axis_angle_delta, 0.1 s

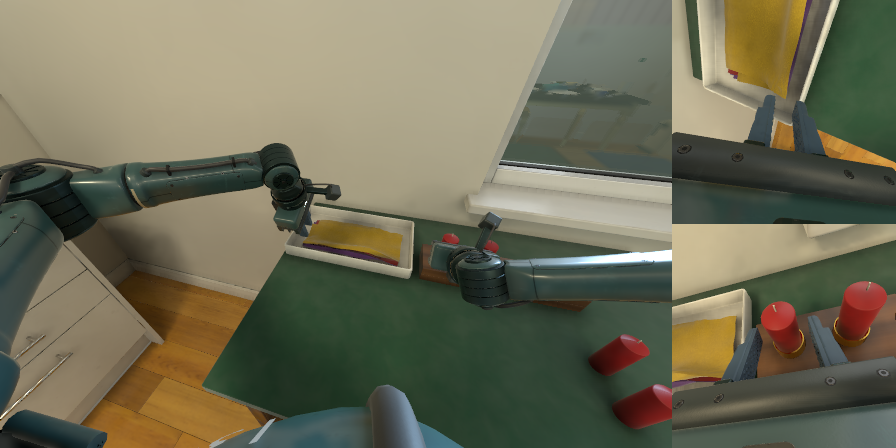R 555 -168 91, 86 -7 -50, -9 -100 -1, 53. L 546 174 109, 38 -4 -93, -92 7 -38, 21. Base. Camera 114 16 480, 77 15 -62, 19 -98 0

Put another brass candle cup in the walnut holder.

right position: -2.4 0.2 1.6; rotation: 0.24 0.20 0.95 0.1
left position: 0.0 0.0 0.0
base: 0.0 0.0 0.0
